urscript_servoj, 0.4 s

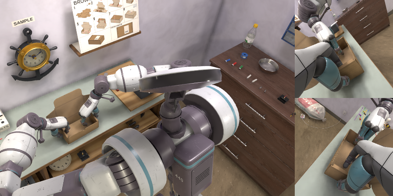R joints 80 34 -86 96 85 -53 -36, 606 21 24, 0 -7 -100, -3 100 -7, 25, tips 21 25 153, 22 87 153, 9 55 78. L joints 59 54 -60 97 104 -55 -68, 607 187 35, 4 -17 -98, -2 99 -17, 0, tips 23 -42 152, 25 -66 153, 9 -58 77. Torso joints 517. Base. Camera -292 508 1367, 47 -49 -74, -63 -77 11
servoj([1.3926, 0.5952, -1.5029, 1.6815, 1.4798, -0.9232, -0.6298]) # right
rq_move(200) # right
set_thumb([0.021, 0.025, 0.153]) # right
set_index([0.022, 0.087, 0.153]) # right
set_middle([0.009, 0.055, 0.078]) # right
servoj([1.0317, 0.9440, -1.0487, 1.6944, 1.8223, -0.9666, -1.1885]) # left
rq_move(255) # left
set_thumb([0.023, -0.042, 0.152]) # left
set_index([0.025, -0.066, 0.153]) # left
set_middle([0.009, -0.058, 0.077]) # left
set_torso([0.517])
set_base([0.000, 0.000, 0.0000])

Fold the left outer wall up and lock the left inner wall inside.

servoj([1.3997, 0.5786, -1.5189, 1.6612, 1.4673, -0.9451, -0.6285]) # right
rq_move(232) # right
set_thumb([0.022, 0.038, 0.151]) # right
set_index([0.023, 0.082, 0.153]) # right
servoj([1.0149, 0.9206, -1.0451, 1.6404, 1.8582, -0.9733, -1.2341]) # left
set_thumb([0.025, -0.061, 0.146]) # left
set_index([0.028, -0.051, 0.146]) # left
set_middle([0.009, -0.056, 0.079]) # left
set_torso([0.513])
set_base([0.000, 0.000, 0.0002])
